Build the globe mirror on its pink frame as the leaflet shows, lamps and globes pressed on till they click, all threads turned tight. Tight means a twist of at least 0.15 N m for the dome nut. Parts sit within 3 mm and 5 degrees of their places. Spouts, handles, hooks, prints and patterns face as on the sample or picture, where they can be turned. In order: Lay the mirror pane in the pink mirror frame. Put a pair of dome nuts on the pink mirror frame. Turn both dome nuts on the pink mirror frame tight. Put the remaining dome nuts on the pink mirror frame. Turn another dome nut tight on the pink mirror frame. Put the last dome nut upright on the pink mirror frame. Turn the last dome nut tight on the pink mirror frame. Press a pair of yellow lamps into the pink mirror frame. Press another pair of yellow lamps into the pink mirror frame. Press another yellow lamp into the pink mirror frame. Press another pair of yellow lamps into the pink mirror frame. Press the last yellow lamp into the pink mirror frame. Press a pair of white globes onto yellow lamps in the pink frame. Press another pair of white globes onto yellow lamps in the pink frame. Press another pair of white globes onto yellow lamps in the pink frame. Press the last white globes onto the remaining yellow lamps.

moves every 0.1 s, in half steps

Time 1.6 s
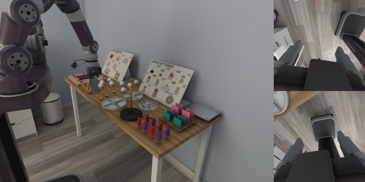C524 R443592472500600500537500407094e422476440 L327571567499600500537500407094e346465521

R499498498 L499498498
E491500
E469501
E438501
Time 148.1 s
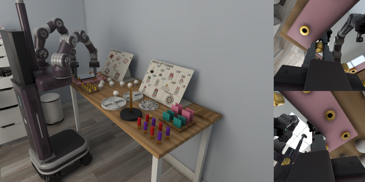C524 R396636669500600499600500498000e383535616 L342637669500600500589500455022e326514649

R499500497501622498500 L501498498500624500500
R499500497501622498500 L501498498500624500500
R499500497502624501500 L501498498500622500500
R501500498502624501500 L501498498501624498500
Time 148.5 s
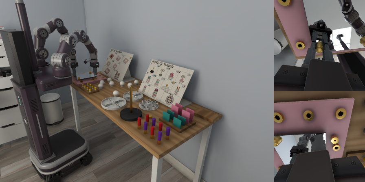C524 R396636669500600500569500428000e383535616 L342637669500600500532500405022e326514649

R501500498500624500500 L501498498501624498500
R501500498500624500500 L501496498500624500500
R501500498501624498500 L501496498500624500500
R499498497500480500500 L499498497500480500500
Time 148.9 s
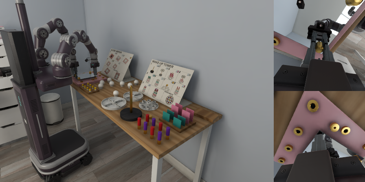C524 R396636668500600500486500401000e383535616 L342636669500600499445500416023e326514649

hold
hold
hold
hold
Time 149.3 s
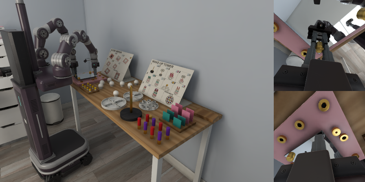C524 R396636668500600499518499402000e383535616 L342636669500600500475500403022e326514649

R501498498500550500500
R501498498500598500500
R499498497501620498500
R499498497501622498500
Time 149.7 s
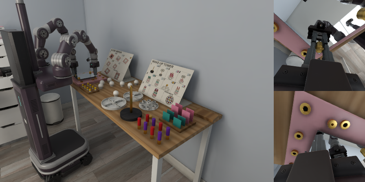C524 R396636668500600499453500412000e383535616 L342636669500600500475500403022e326514649

R498498499500624500500
R500498500500622500500
R501498498501622498500
R499498497501614498500
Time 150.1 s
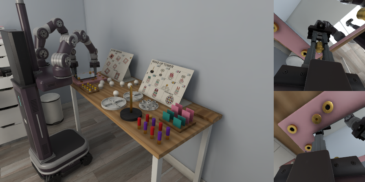C524 R396636669500600500404500471000e383535616 L342636669500600500475500403022e326514649

R499498497500572500500
R499498497500526500500
hold
R499498497500500500500
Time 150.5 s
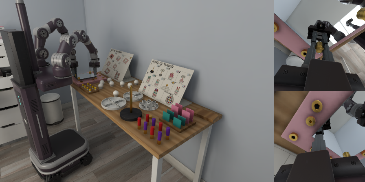C524 R396636668500600500400500503000e383535615 L342636669500600500475500403022e326514649

R499498497500492500533
R501498498500452500500
R498498499500406500500
R498498499500384500500
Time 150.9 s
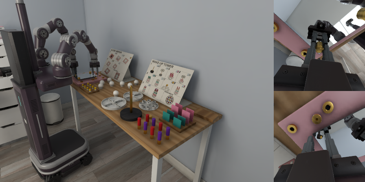C524 R396636669500600499409500459033e383535616 L342636669500600500475500403022e326514649

R499498497500380500500
R501498498501380503500
R501500498501380503500
R499500497500378500500
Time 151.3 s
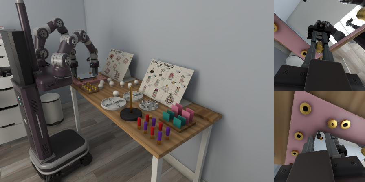C524 R396636669500600499473499404033e383535616 L342636669500600500475500403022e326514649

R499498497500378500500
R499496497500380500500
R499498497502396501467
R499498497500478500500
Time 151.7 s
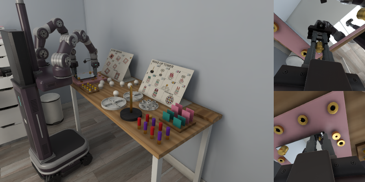C524 R396636669500600500544500410022e383535615 L342636669500600500475500403022e326514649

R501498498500566500500
R499500497500612500500
R499498497500620500500
R499498497500622500500
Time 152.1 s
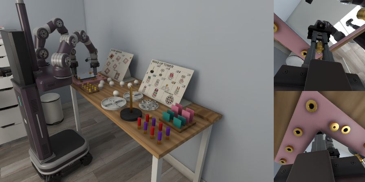C524 R396636668500600499472499404000e383535616 L342636669500600500475500403022e326514649

R501498498500622500500
R501498498501622498500
R498498499499620497500
R498498499500620500500
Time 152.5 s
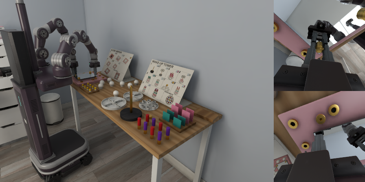C524 R396636669500600499408500461000e383535616 L342636669500600500475500403022e326514649

R499498497500612500500
R499498497501572498500
R499498497501528498500
hold
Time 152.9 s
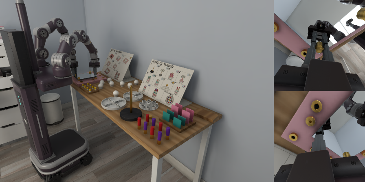C524 R396636668500600500400500503000e383535615 L342636669500600500475500403022e326514649

hold
R501498498500450500533
R499498497500400500500
R498498499499378502500
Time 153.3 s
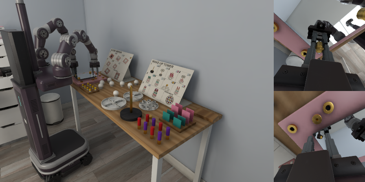C524 R396636668500600500409500459033e383535615 L342636669500600500475500403022e326514649

R498498499499378502500
R501498498502376501500
R499498497502376501500
R499498497500376500500
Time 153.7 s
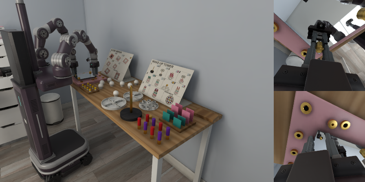C524 R396636669500600500476500403033e383535615 L342636669500600500475500403022e326514649

R499498497500378500500
R501498498499378502500
R501498498499376502500
R499498497500378500500
